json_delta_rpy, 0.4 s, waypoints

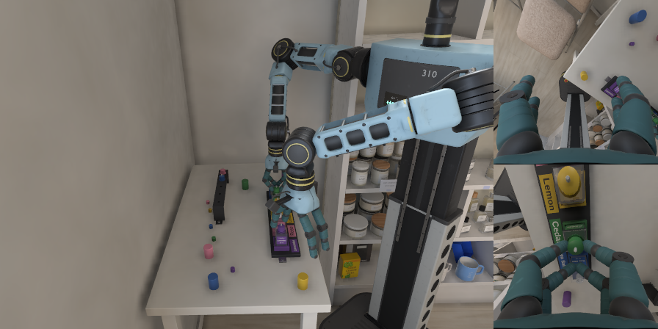R 258 -380 95, 0 0 -100, 74 -67 0, 16, tips 18 -16 131, 19 16 130, -19 6 127, -19 -6 127. L 519 0 242, 0 0 -100, 0 -100 0, 112, tips 19 66 131, 19 -66 131, -19 -66 131, -19 66 131. Base. Camera 958 430 741, -51 -73 -46, -81 59 -4

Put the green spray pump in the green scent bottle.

{"right": {"position": {"x": -4.0, "y": 17.1, "z": -0.7}, "rotation": {"roll": -0.3, "pitch": 0.2, "yaw": -61.5}, "grip": 0.01, "thumb": {"thumb_x": 0.1, "thumb_y": 11.1, "thumb_z": -4.0}, "index": {"index_x": 1.0, "index_y": -17.7, "index_z": -7.3}, "middle": {"middle_x": 0.0, "middle_y": -5.6, "middle_z": -2.6}, "ring": {"ring_x": 0.0, "ring_y": 5.7, "ring_z": -3.1}}, "left": {"position": {"x": 0.5, "y": -0.2, "z": 0.0}, "rotation": {"roll": -0.1, "pitch": 0.1, "yaw": 0.0}}, "base": {"forward": 0.0, "left": -0.1, "turn_left": 0.0}}
